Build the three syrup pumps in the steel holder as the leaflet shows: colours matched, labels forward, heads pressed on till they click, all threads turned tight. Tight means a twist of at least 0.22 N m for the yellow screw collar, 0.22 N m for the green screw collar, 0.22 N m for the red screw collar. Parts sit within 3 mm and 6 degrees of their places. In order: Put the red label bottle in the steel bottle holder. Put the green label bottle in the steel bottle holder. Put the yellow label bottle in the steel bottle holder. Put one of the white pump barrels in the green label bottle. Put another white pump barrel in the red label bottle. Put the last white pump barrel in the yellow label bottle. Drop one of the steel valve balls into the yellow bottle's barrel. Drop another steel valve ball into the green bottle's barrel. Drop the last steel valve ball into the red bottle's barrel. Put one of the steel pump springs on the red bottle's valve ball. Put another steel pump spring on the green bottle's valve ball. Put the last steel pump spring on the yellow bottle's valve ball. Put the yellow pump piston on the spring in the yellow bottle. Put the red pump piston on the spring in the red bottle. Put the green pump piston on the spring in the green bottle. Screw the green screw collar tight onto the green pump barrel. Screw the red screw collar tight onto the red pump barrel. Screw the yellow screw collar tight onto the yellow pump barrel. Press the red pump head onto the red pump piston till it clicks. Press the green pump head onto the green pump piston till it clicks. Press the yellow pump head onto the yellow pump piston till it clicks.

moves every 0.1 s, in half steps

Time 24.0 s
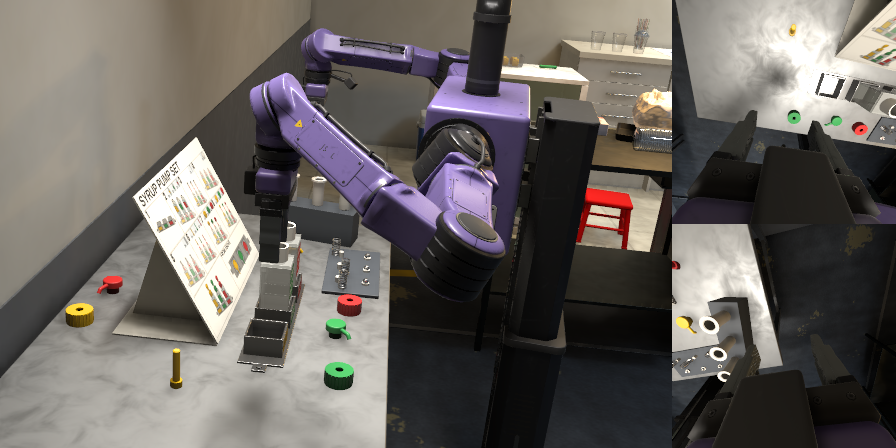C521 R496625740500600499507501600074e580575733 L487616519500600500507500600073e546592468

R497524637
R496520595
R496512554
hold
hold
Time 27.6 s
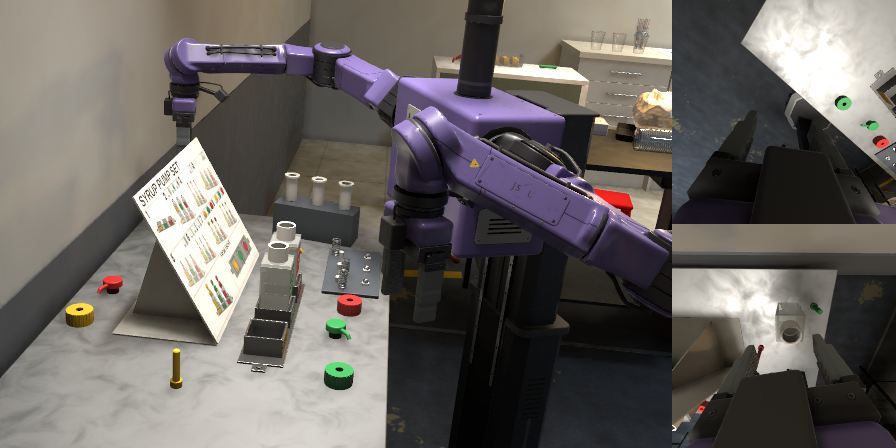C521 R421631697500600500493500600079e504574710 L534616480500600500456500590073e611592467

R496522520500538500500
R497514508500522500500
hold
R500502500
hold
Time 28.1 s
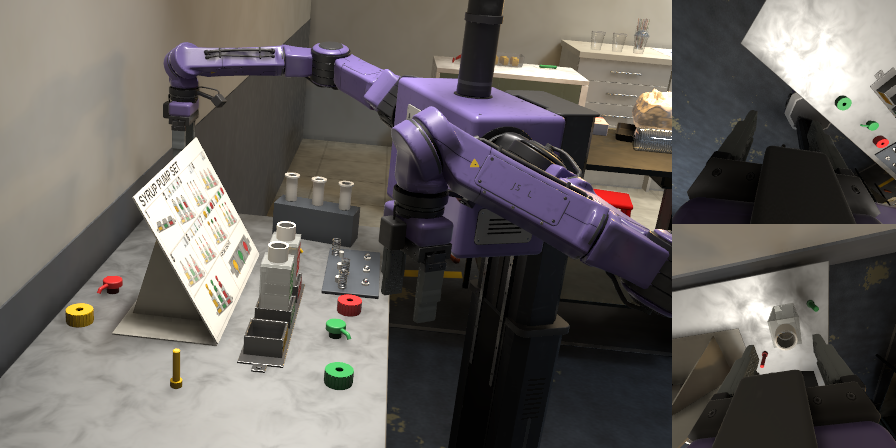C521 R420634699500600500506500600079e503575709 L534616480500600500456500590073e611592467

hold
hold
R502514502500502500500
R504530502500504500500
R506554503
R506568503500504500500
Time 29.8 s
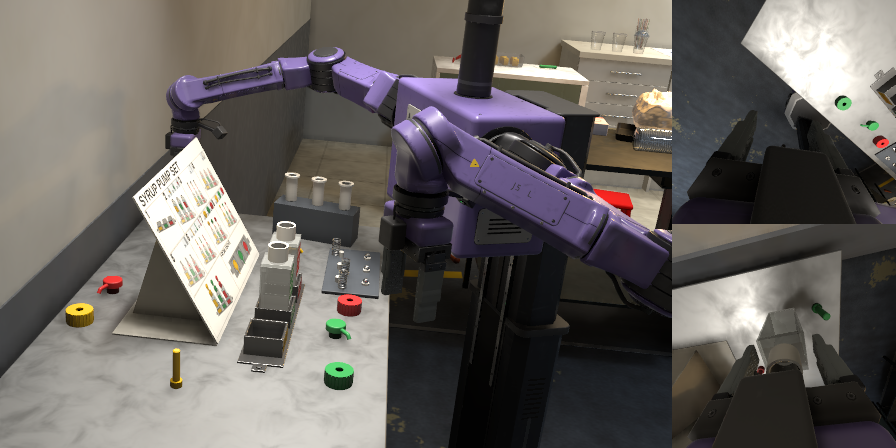C521 R421652699500600500509500600065e502578709 L534616480500600500456500590073e611592467

R500500500500500500460
R500500500500500500490
R500496500500500500490
R500476500500500500490
R504450498
R523410490
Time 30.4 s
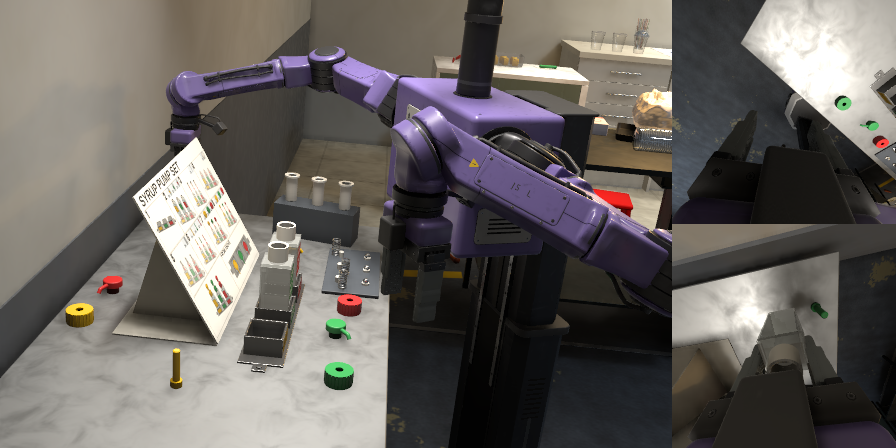C521 R421648699500600500509500600056e503577709 L534616481500600500456500590073e611592467

R547378480
R577366464
R600366450
R617380432
R624390420
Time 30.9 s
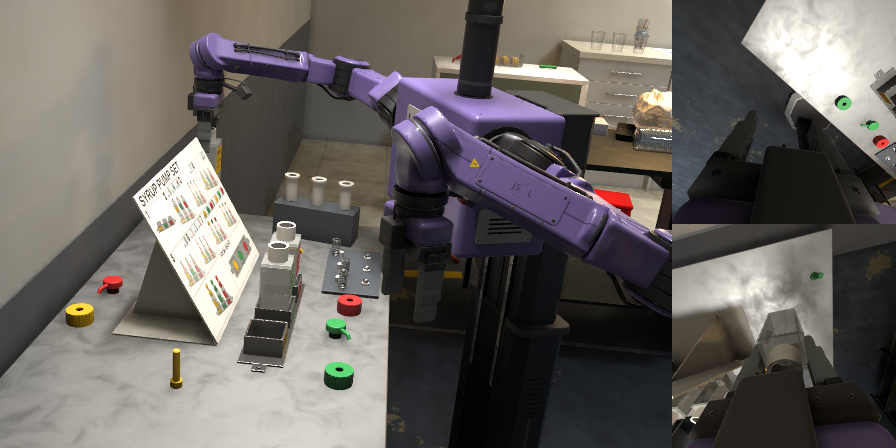C521 R438624691499600500509501600056e515582717 L534616481500600500456500590073e611592467

R625404406
R622412392502498498500
R614422378
R607432367
R598442353
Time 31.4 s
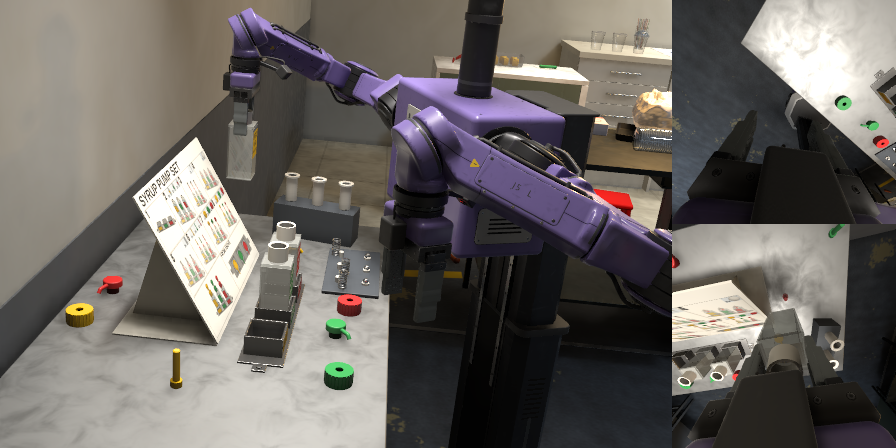C521 R460608669499600501508499600056e520586719 L534616480500600500456500590073e611592467

R588450344
R577458335e439414467
R566466328
R556474321
R545480318
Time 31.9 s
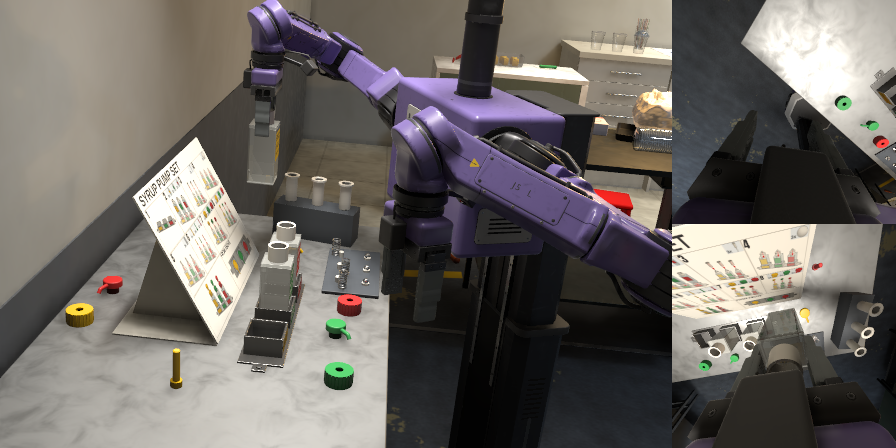C521 R473600637500600501508499600056e508570712 L534616481500600500456500590073e611592467

R535488315
R529494313e411404373
R523500312496498500500e416418356
R521508312e421436344
R517518312e432450335
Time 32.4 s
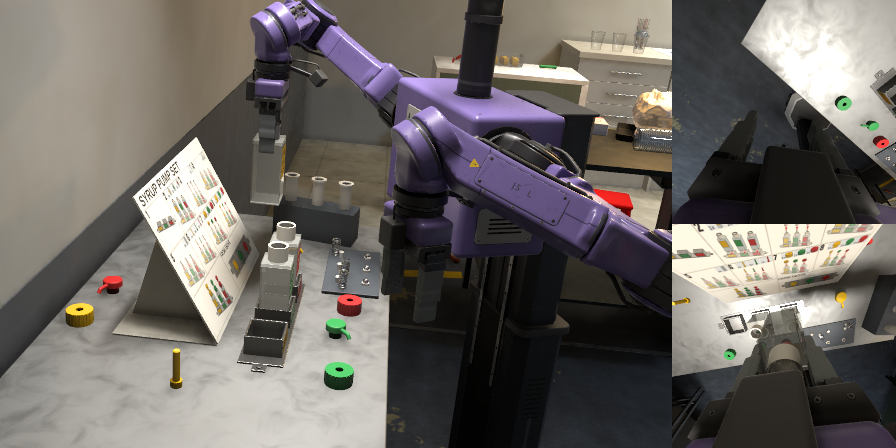C521 R477600602500600501507499600056e492550687 L534616480500600500456500590073e611592467

R517528312e442466328
R517542314e452484325
R519556320e462502329
R523582336e469522340
R526606355e474540356
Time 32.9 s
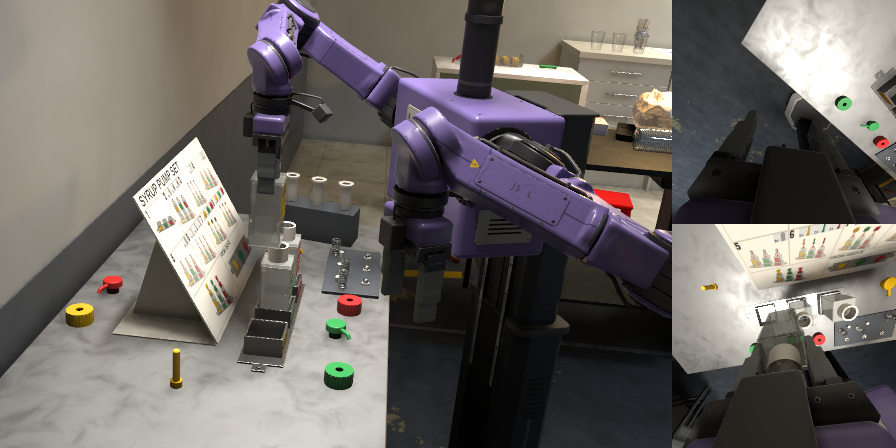C521 R481609568500600501507499600056e482546654 L534616480500600500456500590073e611592467

R527634391e474558384
R526648424e475570414
R521636458e477566446
R514608481
R508570495
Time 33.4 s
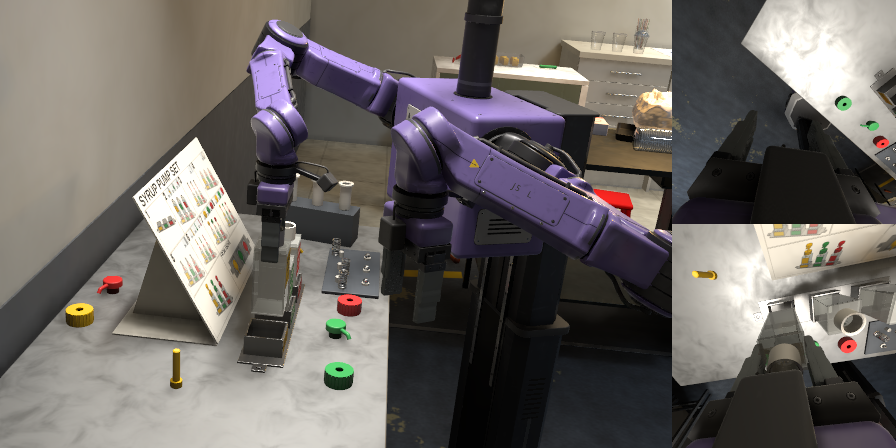C521 R484634555500600500507500600056e478557637 L534616480500600500456500590073e611592467

R504540500
hold
hold
hold
hold
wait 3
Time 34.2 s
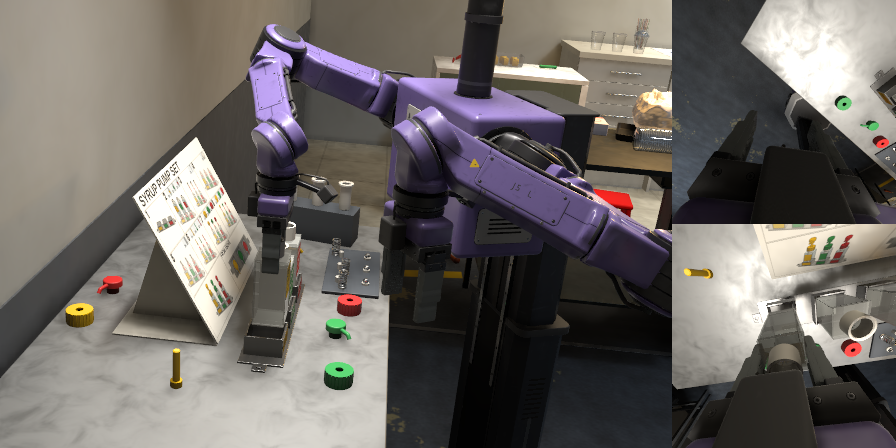C521 R485637555500600500507500600056e477560636 L534616480500600500456500590073e611592467

R498514500
R494528500
R494540500
R496544500e493526493
R498546500e492530495
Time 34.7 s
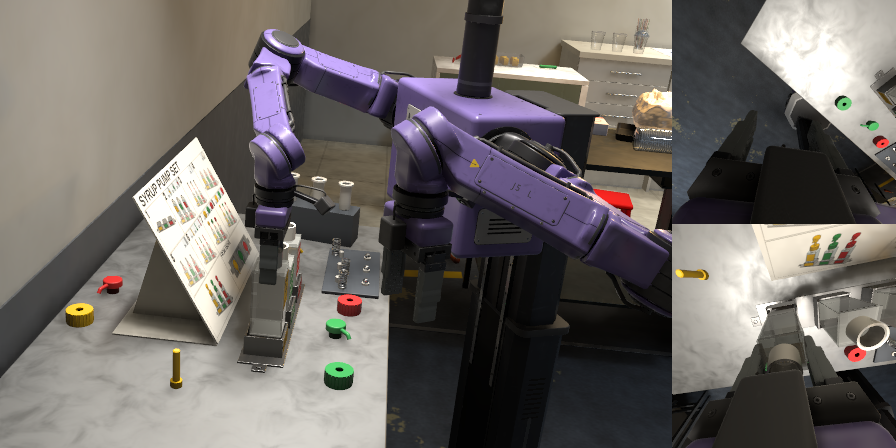C521 R484643555500600500507500600056e477562635 L534616480500600500456500590073e611592467

R500546500
R502544500
R502540500
R502528502
hold
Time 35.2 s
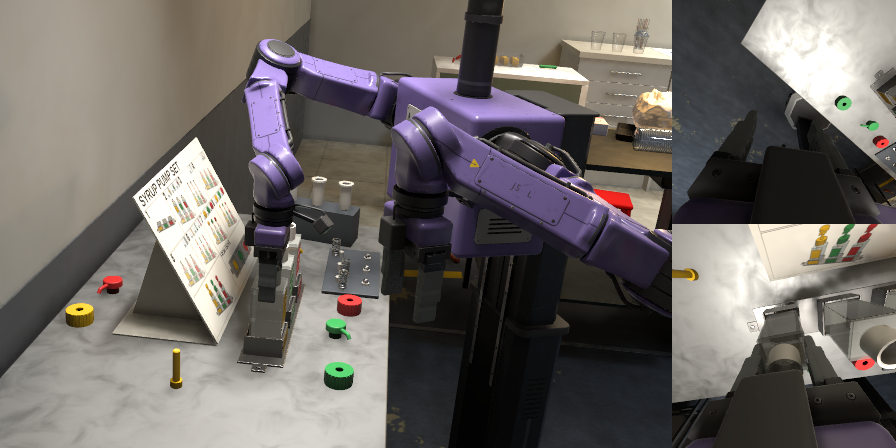C521 R484651555500600500507500600056e476567634 L534616480500600500456500590073e611592467

hold
hold
R500502500500498500518
hold
hold
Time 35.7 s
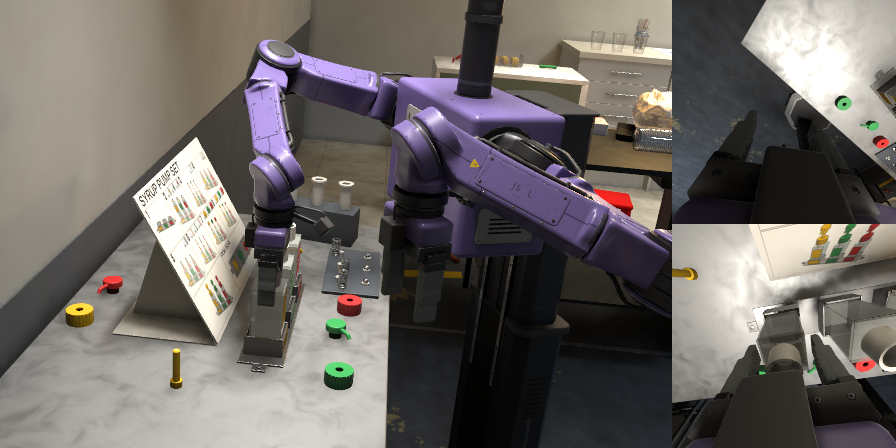C521 R484651555499600500507500600074e476567634 L534616480500600500456500590073e611592467

hold
R500494500
R500474500
R500448500e505476510
R500408504e510456519
R497378514e513442533
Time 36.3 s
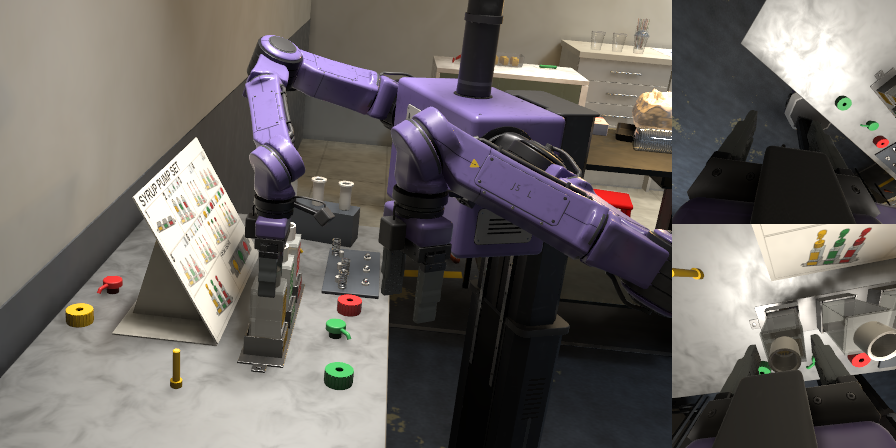C521 R484645555500600500506500600074e476564635 L534616480500600500456500590073e611592467

R490372549e513434565
R483386592502502498500e512440603
R479416634e512458642
R477442662e518478667
R481466680e527500680
